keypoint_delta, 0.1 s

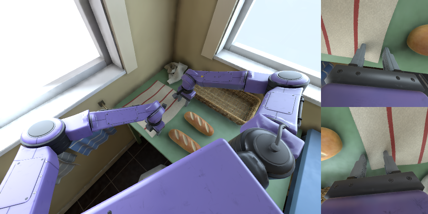R 147 631 445, -2 100 2, -73 -2 68, 46. L -30 631 255, -1 100 2, 73 2 -68, 46. Base. Head -26 57. Camera 1433, 0 84 54, 100 0 0

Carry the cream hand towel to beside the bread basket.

R500504500495501505502500499 L500504499495501505502500499
